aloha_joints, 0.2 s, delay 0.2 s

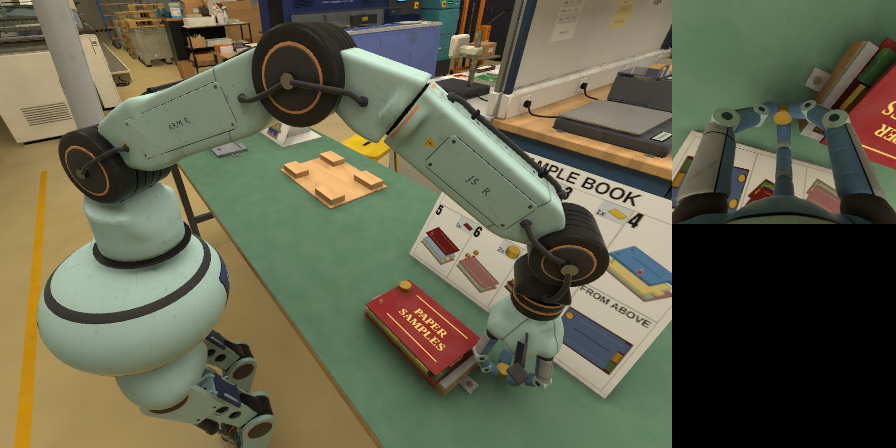R joints 47 58 63 5 56 -141, 428 -480 32, 0 0 -100, -2 100 0, 16, tips 0 -17 146, 12 7 146, -15 8 146. Torso joints 307. Base. Camera 66 -624 527, 37 73 -58, 88 -47 -2
[0.825, 1.012, 1.100, 0.084, 0.969, -2.463, 0.12, 0.000, -0.017, 0.146, 0.012, 0.007, 0.146, -0.015, 0.008, 0.146, 0.307, 0.000, 0.000, 0.000]

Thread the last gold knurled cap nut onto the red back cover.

[0.826, 0.999, 1.099, 0.083, 0.986, -2.462, 0.01, 0.000, -0.008, 0.142, 0.001, 0.000, 0.140, -0.003, 0.002, 0.140, 0.307, 0.000, 0.000, 0.000]
